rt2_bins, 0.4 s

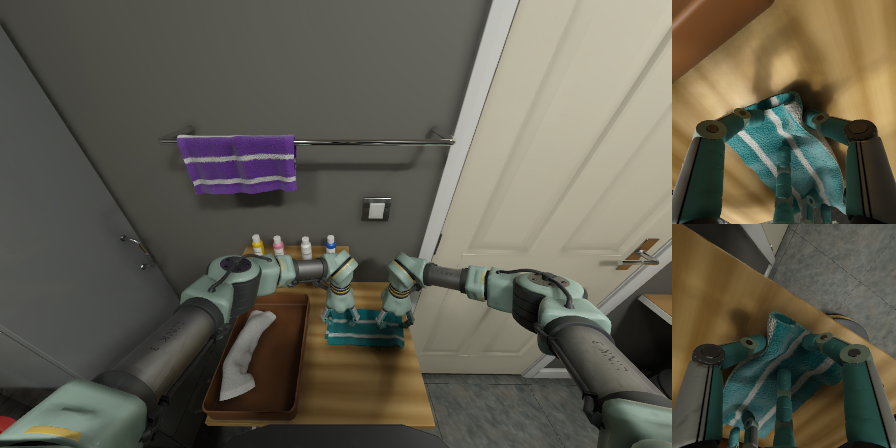R 537 -183 25, 1 0 -100, -100 1 -1, 48, tips 0 -32 147, 28 16 146, -27 16 146. L 546 -14 25, 0 0 -100, 100 -1 0, 51, tips 0 34 147, 29 -17 147, -29 -17 146. Base. Head 0 35. Camera 116 -2 708, 82 0 -58, 0 -100 0

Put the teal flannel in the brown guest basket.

0 130 127 128 128 128 128 161 128 128 128 128 128 128 128 128 128 129 129 128 128 128 128 162 128 128 128 128 128 128 128 128 128 128 128 128 128 128
